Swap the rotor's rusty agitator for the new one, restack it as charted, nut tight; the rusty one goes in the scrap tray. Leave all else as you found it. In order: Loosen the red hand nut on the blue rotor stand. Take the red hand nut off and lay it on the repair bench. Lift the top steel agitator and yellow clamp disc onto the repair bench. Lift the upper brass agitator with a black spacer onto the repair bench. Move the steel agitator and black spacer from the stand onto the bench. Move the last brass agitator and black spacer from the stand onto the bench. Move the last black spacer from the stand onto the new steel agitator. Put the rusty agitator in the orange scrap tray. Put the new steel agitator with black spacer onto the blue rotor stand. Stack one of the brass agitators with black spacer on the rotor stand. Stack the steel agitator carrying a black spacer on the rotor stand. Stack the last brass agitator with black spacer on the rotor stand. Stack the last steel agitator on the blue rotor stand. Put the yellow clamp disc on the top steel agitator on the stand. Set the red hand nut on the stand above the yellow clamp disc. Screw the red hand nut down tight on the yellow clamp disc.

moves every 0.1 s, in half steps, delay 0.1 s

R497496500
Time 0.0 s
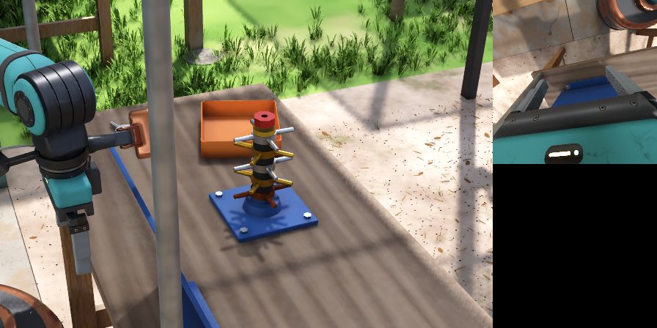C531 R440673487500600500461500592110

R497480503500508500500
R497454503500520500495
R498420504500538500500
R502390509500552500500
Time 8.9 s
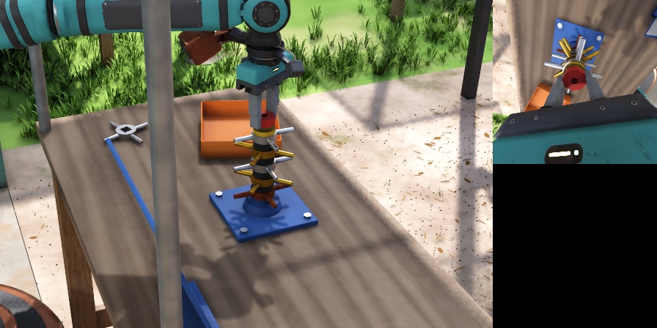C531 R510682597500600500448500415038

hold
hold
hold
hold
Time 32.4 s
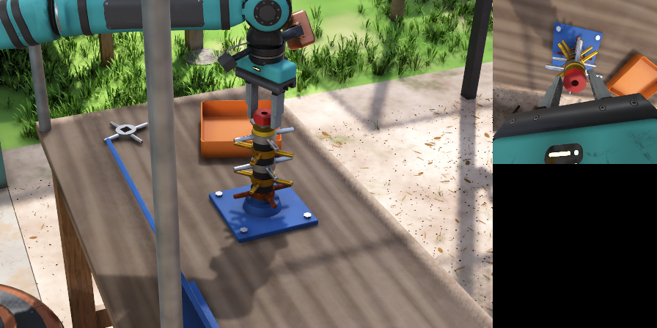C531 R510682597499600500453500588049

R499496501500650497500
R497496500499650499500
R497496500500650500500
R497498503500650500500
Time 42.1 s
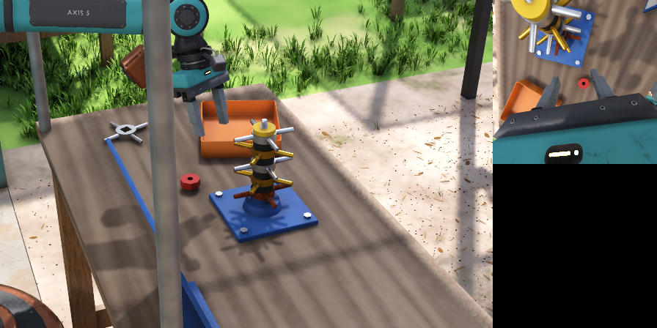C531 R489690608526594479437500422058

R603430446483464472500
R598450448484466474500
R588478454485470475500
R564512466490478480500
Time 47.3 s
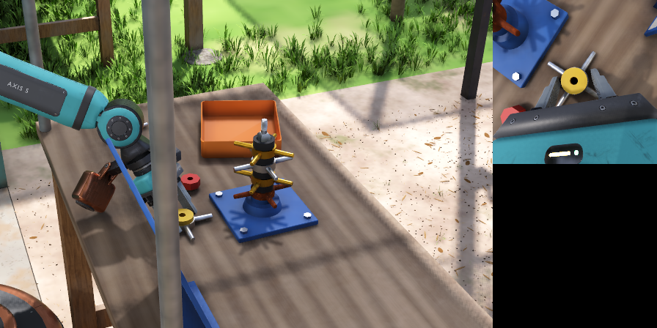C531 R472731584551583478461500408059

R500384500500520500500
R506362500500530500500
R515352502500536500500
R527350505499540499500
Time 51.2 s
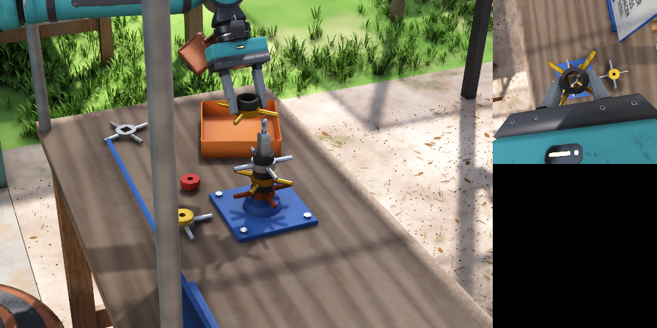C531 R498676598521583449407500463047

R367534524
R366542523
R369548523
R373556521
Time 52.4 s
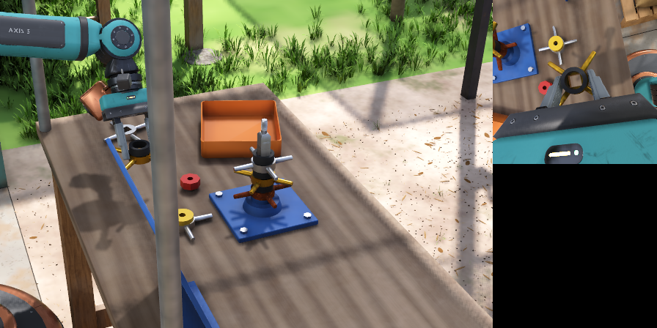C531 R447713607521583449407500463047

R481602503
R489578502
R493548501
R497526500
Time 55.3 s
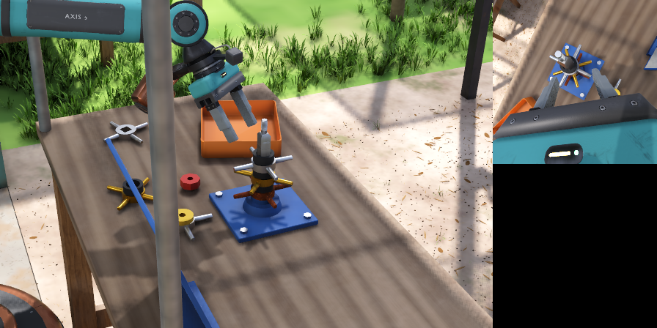C531 R505687597548584476455500411063

R534558493
R511586498500496497500
R500596500
R497576500
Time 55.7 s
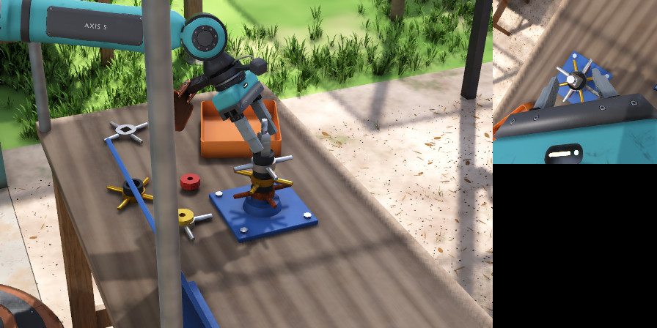C531 R511696596551583478461500408063

R496548501
hold
hold
hold
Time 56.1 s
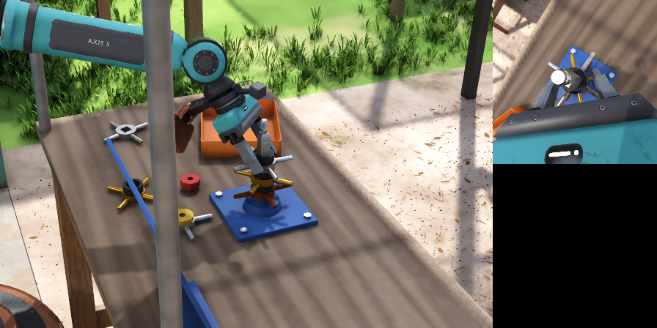C531 R511705596551583478461500408063

R499498501500500500472
hold
hold
hold
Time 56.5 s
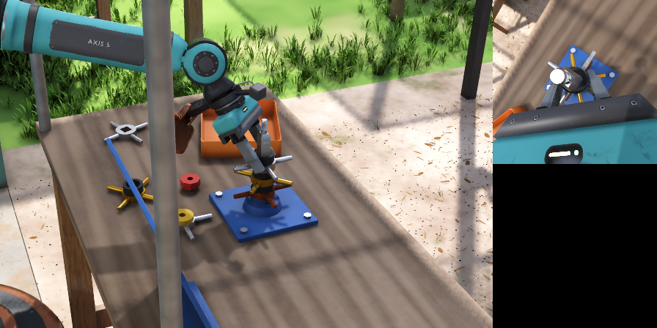C531 R511705596551583478461500408047

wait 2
R497472500
R497444500
R497406500
R497378500
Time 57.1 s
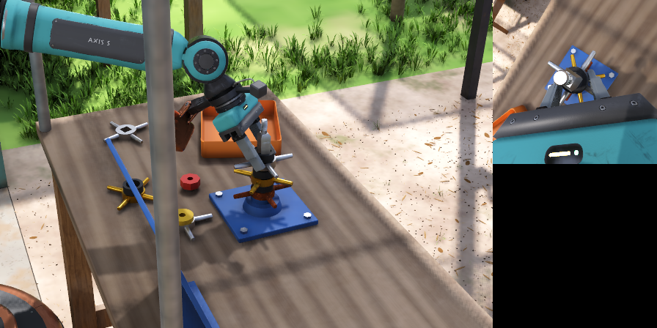C531 R511701596551583478461500408047

R497370500
R494376503
R479406516
R460440534
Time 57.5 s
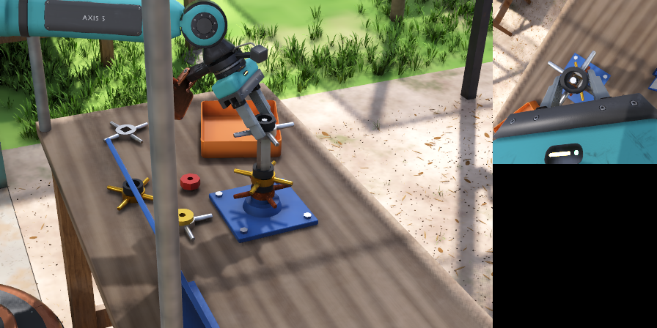C531 R511682596551584479461500408047

R435482557
R413516574
R400542584
R396556588
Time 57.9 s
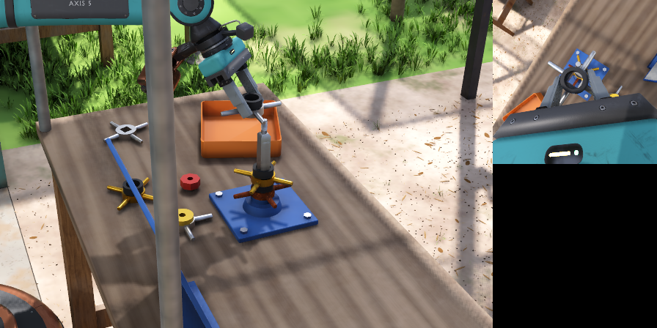C531 R501679605551583478461500408047

R396564588
R397570586
R399574585
R402576585
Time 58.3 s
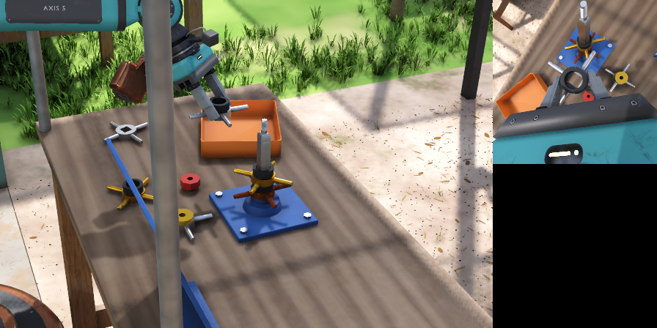C531 R485690619551583478461500408047

R404582582
R407588580
R412598573
R419604566
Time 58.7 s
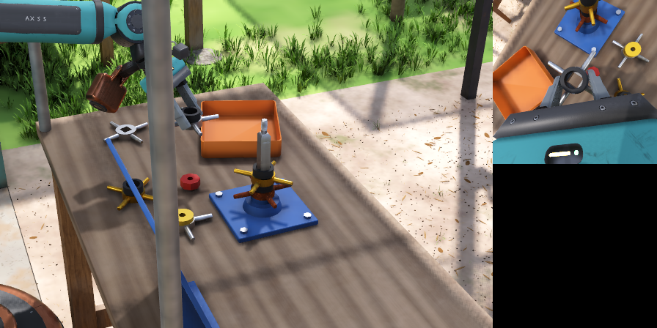C531 R471704633551583478461500408047

R431614555
R444618546
R463606531
R478582517
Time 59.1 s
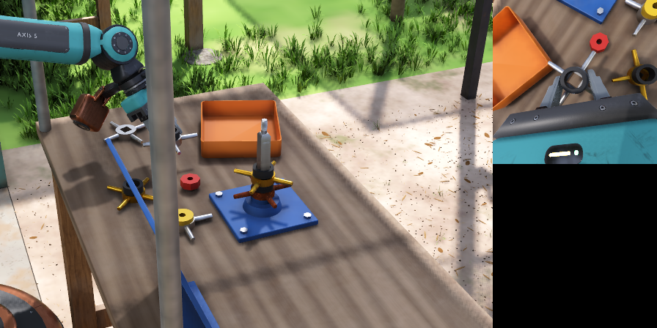C531 R460722642551583478461500408047

R490552507
R496528501
hold
hold
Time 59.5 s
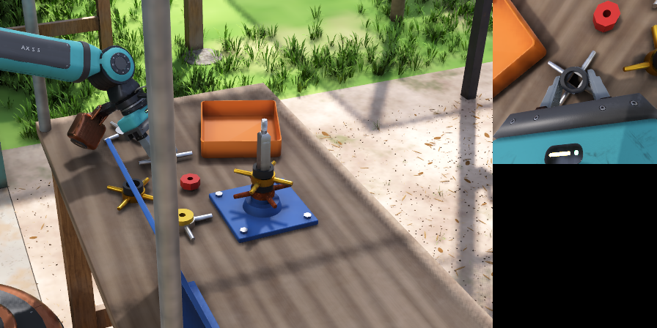C531 R459731643551583478461500408047

hold
R499500499500500500512
hold
hold
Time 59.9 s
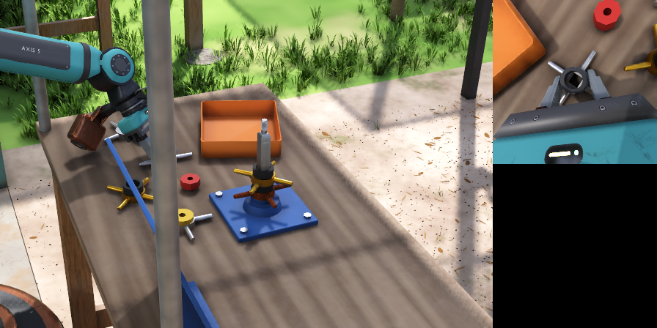C531 R459732643551583478461500408059

hold
R497482500
R497456500
R506422492500506500500
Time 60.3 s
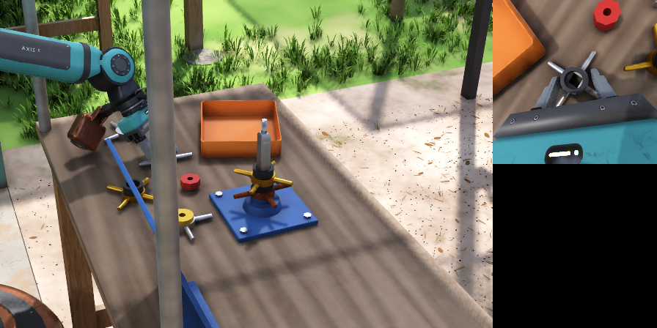C531 R459730643551583478461500408059

R521396478500518500500
R541386459500528500500
R561390442500536500500
R577400427500538500500
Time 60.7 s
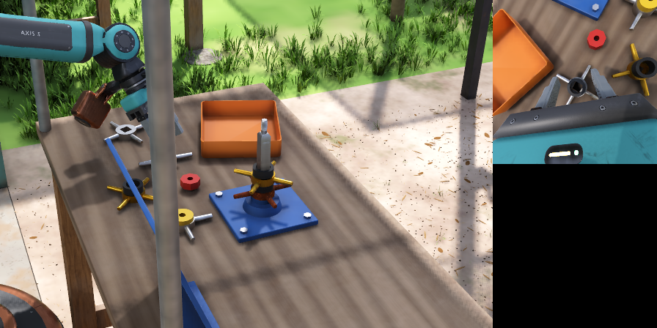C531 R464713638548584473450500413059

R586408419499540499500
R591418413499540499503
R594422411499540499500
R599428409499540499500
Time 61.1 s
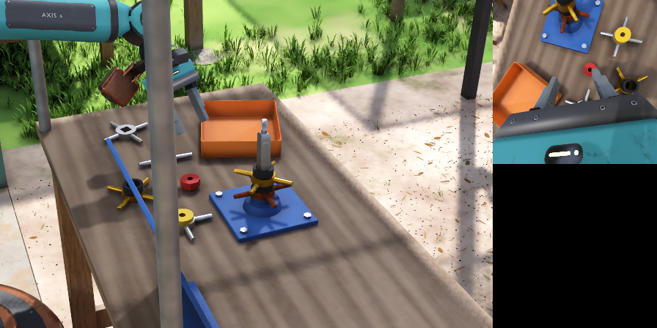C531 R478699625540584463433500426062

R600432408499540499500
R602436407499540499500
R602440407499538499500
R600450405499538499500
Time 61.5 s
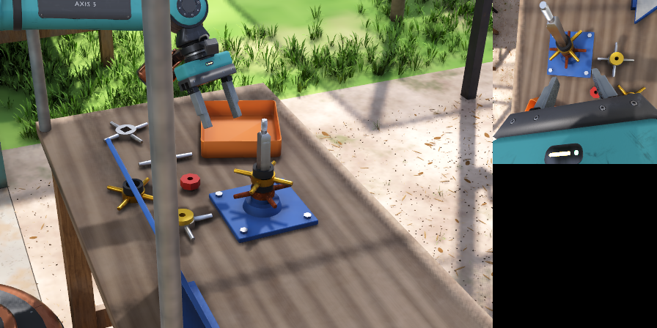C531 R494689611531584456418500443062

R600462408499538499500
R584490420499534499500
R560526445499526499500
R533566467
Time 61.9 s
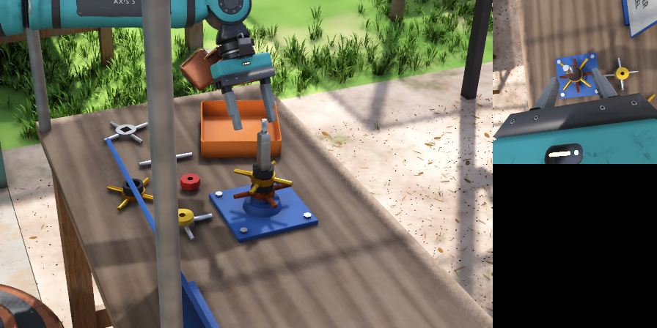C531 R509687597522584450409500459062

R513602485499508499500
R503620494
R500624500
R499600501
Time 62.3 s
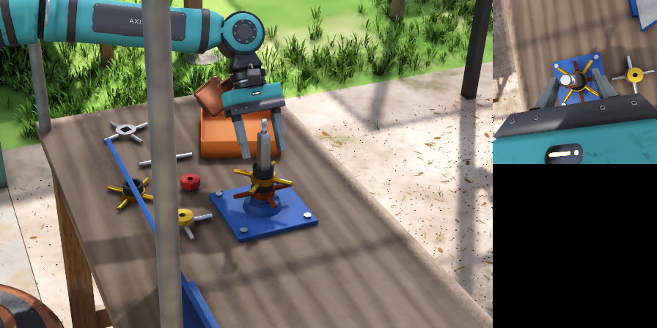C531 R511704595521583449407500463062

R497566503
R496534501
hold
hold
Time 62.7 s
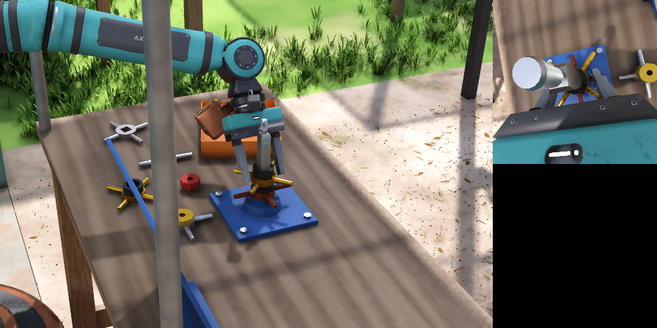C531 R511713595521583449407500462062

hold
R497498500500500500472
hold
hold
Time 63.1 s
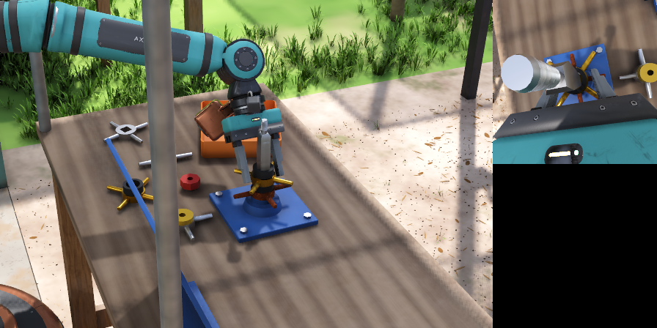C531 R511713595521584449407500462047

hold
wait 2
R497474500
R497450500
R497416500
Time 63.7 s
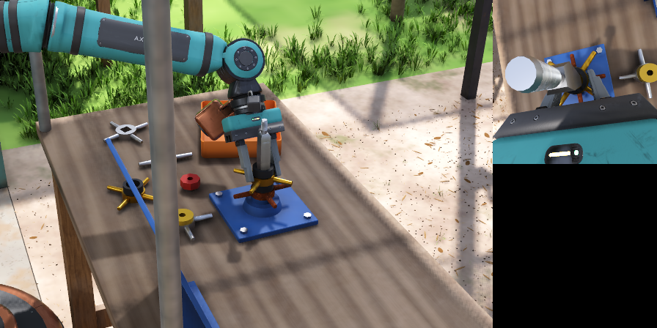C531 R511711595521584449407500462047

R497390503
R497374503
R497370503
R497372500
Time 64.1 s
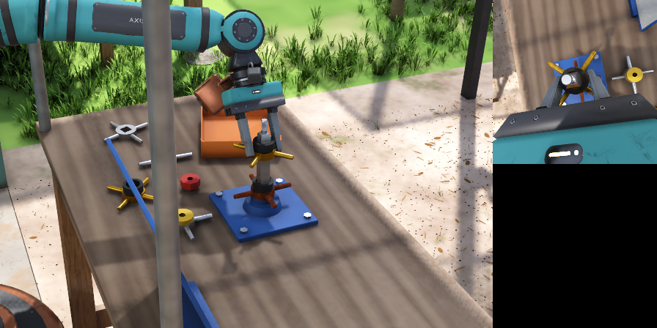C531 R510693596521584450407500462047

R500380497
R512402481497496500500
R529426460499490499500
R551458431499486499500
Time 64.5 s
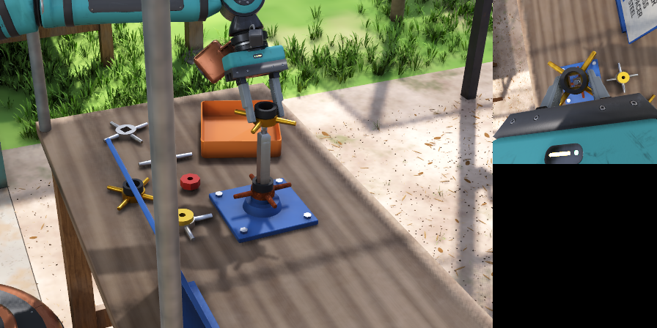C531 R512677593522584450408500460047

R568482408499482499500
R577500394499480499500
R581512387499480499500
R581520387499480499500
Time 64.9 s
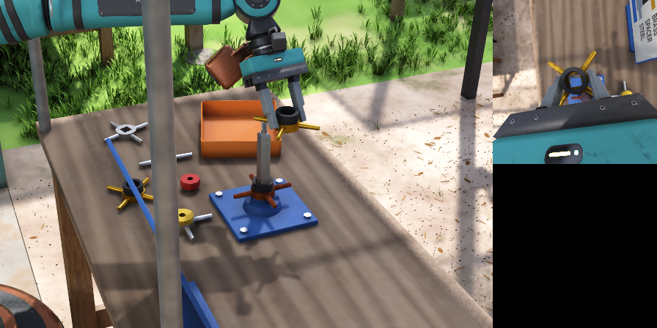C531 R524676578527584452413500451047

R581528387499480499500
R580542392499478499500
R574554397499478499500
R568572405499478499500
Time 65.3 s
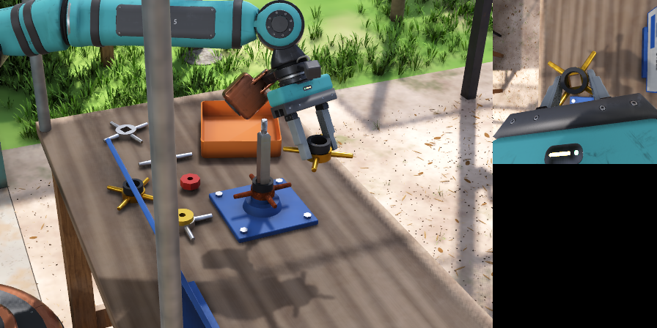C531 R537683560532584456419500441047

R562586416499480499500
R553602430499480499500
R542614442500480500500
R532626457500480500500
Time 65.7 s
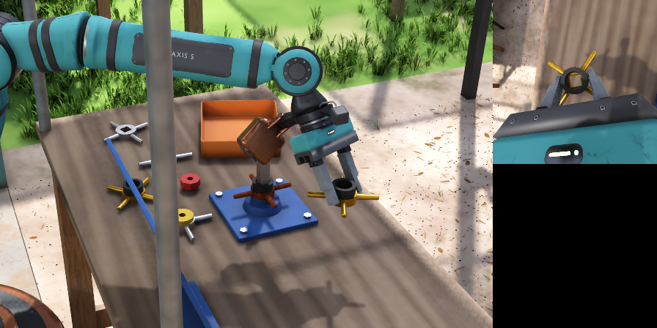C531 R546698547537583459426500432047

R523630468500480500500
R516634482500480500500
R507630490500480500500
R501608499500484500500
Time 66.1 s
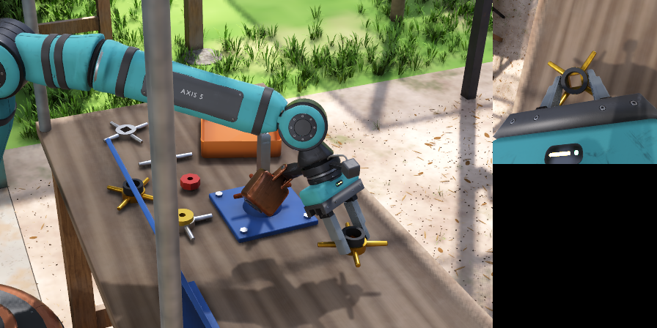C531 R550722543542583464435500424047

R499582501500488500500
R497550503
R496526501
hold
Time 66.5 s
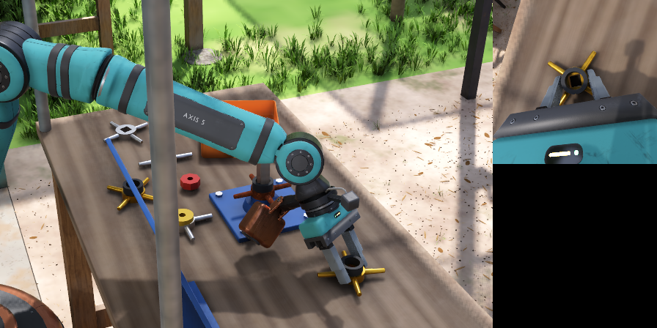C531 R550731543543583466438500421047

hold
hold
R499498501500500500513
hold
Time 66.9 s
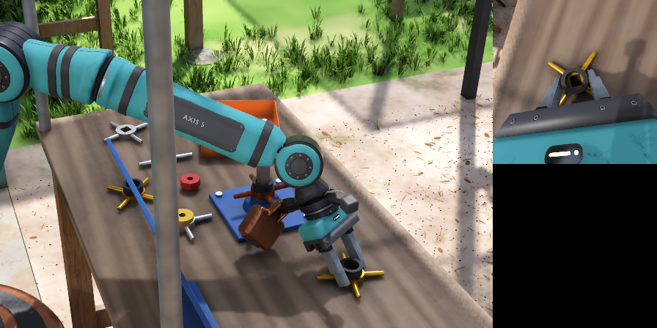C531 R550732543543584466438500421057

hold
hold
R499482501
R497458500
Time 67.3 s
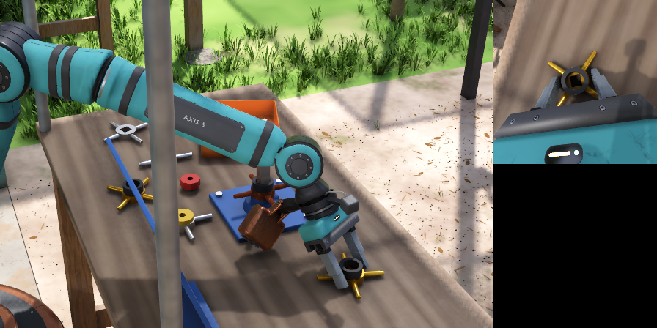C531 R550731543543584466438500421060

R496424504499498499500
R491392508499494499500
R485374519499492499500
R474368534497488497500
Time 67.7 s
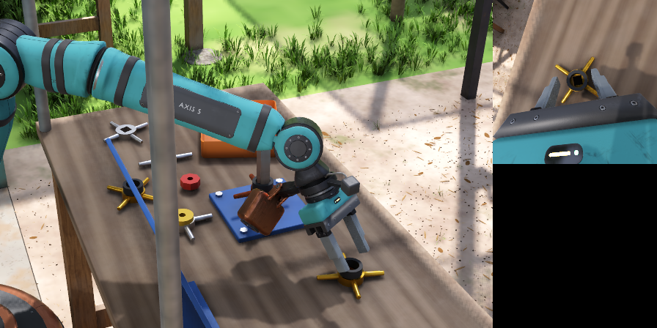C531 R549718544544583467440500420060

R462374551497488497500
R449384566499488496500
R439398581500488497500
R430412589500488497500
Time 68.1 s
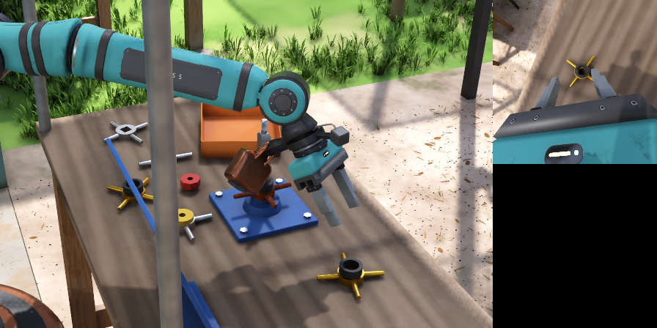C531 R543699553548582469446500416060

R425426599499488499500
R421438603497488497500
R416448607497488497497
R415456608500488497500
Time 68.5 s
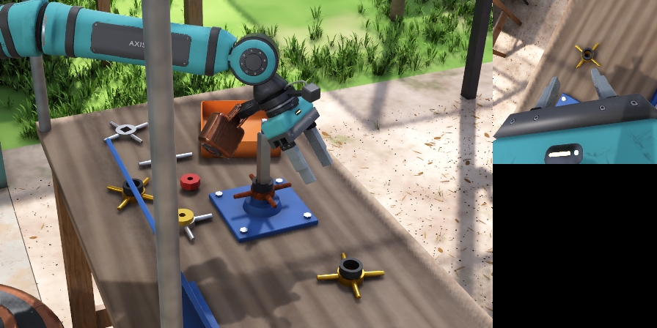C531 R531688569551581471451500413057

R415462611500488497500
R414468614500486497500
R419484607499488499500
R427504595499488499500
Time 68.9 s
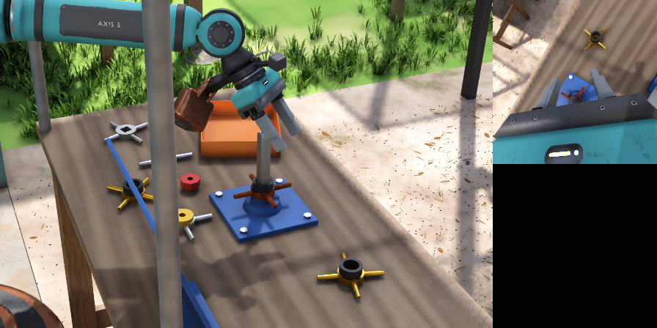C531 R518683587554580474457500410057

R445538570
R466574542501494499500
R484606521
R493624507
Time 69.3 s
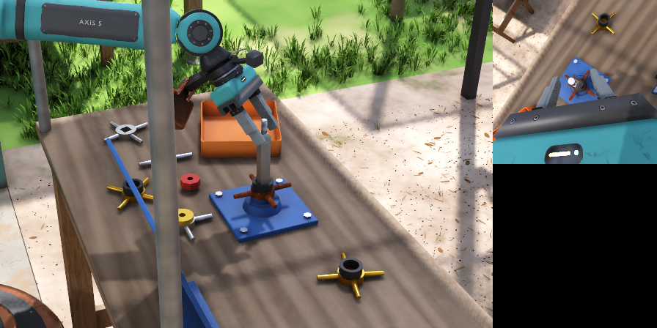C531 R512693596556579476461500408057

R496626501
R496618501
R497594500
R497562500
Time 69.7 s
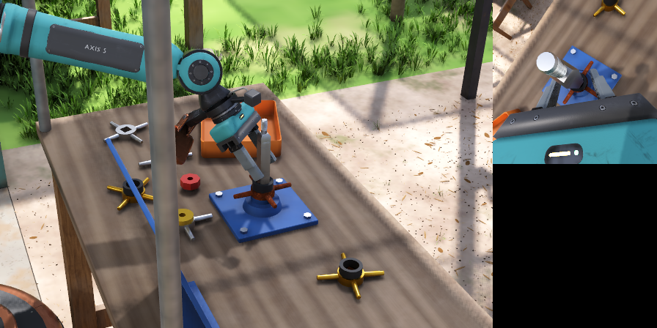C531 R511712596556579476461500408057

R497532500
hold
hold
hold
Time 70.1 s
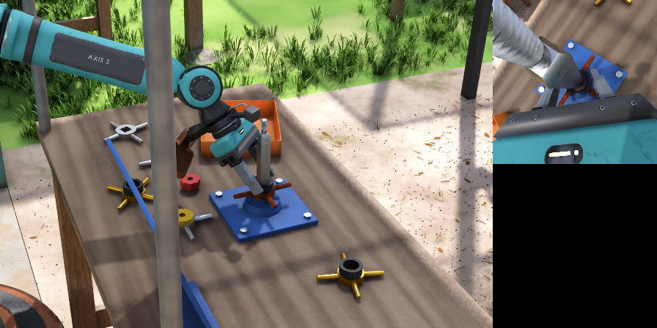C531 R511717596556580477461500408057

R499498501500500500472
hold
hold
hold
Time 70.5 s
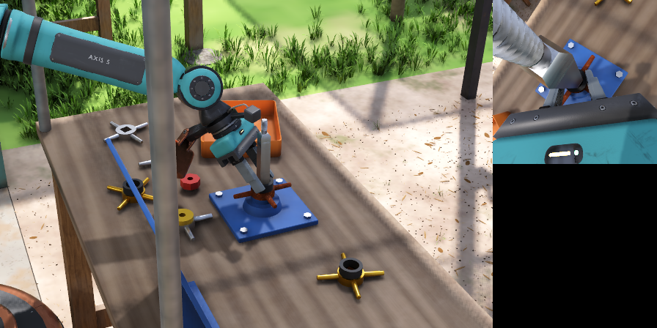C531 R511717596556580477461500408040

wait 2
R497472500
R497442500
R497404500
R497380500
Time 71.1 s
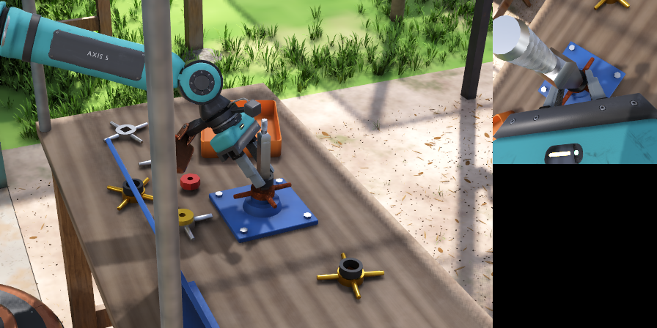C531 R511708596556580477461500408040

R499364501
R499358501
R496362501
R494372503
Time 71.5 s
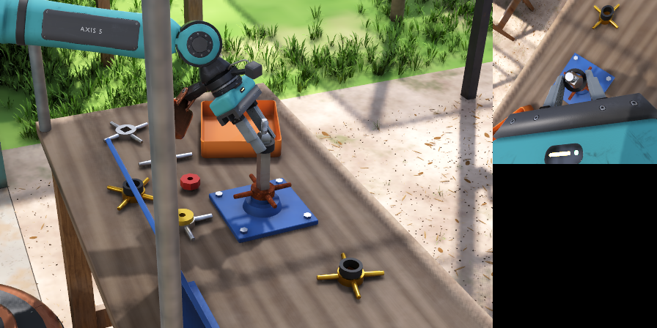C531 R511689596555580477461500408040

R479400516499508499500
R460432537499518499500
R434470561500528500500
R413498580500534500500
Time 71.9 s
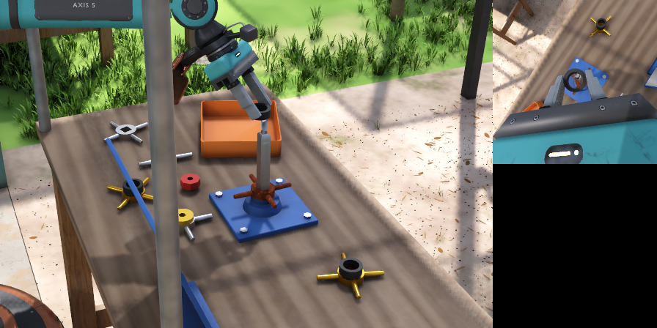C531 R507676601554580472454500411040

R401522591500538500500
R395534596500540500500
R394542595500542500500
R394546595500542500500
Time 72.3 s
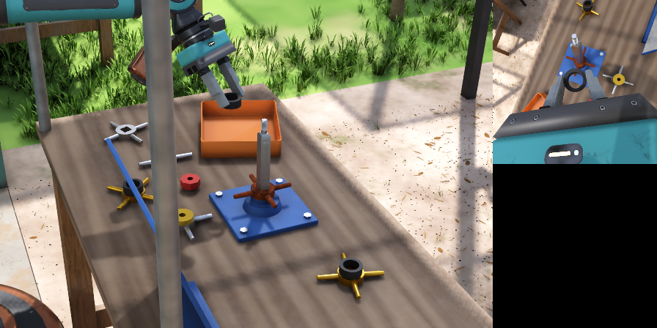C531 R491681616547580461436500423040

R394548595500542500500
R393550596501542501500
R394552597501542501500
R394550597501542501500
